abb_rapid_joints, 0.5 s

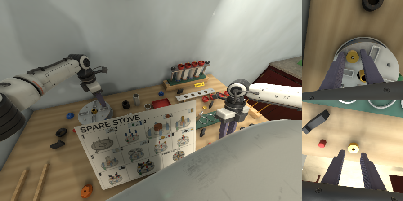R joints 98 102 -122 119 -93 92 -155, 171 -457 866, -40 5 -91, -11 -99 0, 37. L joints 87 -1 -104 31 101 -80 -41, 625 80 903, 1 0 -100, -95 -31 -1, 36. Torso joints 403. Base. Head -24 49. Camera 142 -32 1369, 60 -27 -75, -41 -91 0
T_ROB_R: MoveAbsJ [97.9,101.7,-121.9,119.1,-93.2,91.5,-155.0], vmax, fine, tool0;
T_ROB_R: g_MoveTo 36.7;
T_ROB_L: MoveAbsJ [87.3,-1.1,-104.5,30.6,100.9,-80.1,-40.9], vmax, fine, tool0;
T_ROB_L: g_MoveTo 36.3;
Set_torso [402.9];
Set_base [0.0,0.0,0.0];
Set_head [-24.0,48.7];

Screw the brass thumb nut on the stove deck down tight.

T_ROB_R: MoveAbsJ [98.1,101.9,-121.5,119.3,-93.1,92.1,-155.0], vmax, fine, tool0;
T_ROB_L: MoveAbsJ [88.0,-2.2,-107.0,28.5,104.0,-80.4,19.5], vmax, fine, tool0;
Set_torso [400.3];
